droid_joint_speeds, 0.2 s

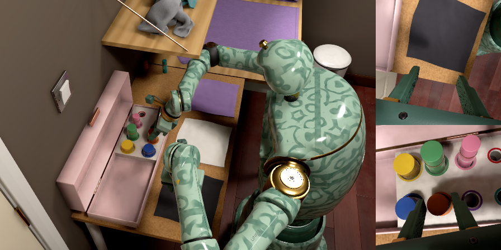R joints 96 20 -85 106 86 -107 113, 571 -23 73, 50 6 -87, 10 -99 -1, 41. L joints 110 70 -71 133 150 -119 18, 390 251 182, 1 -16 -99, -100 -1 -1, 60. Torso joints 190. Base. Camera 275 775 1113, 13 -63 -76, -98 -22 2

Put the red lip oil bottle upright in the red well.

[0.25, 0.16, 0.10, 0.17, 0.36, -0.16, 0.06, 0.63, 0.00, -0.01, 0.00, 0.00, 0.00, 0.00, 0.00, 0.46, 0.000, 0.000, 0.000, 0.00]
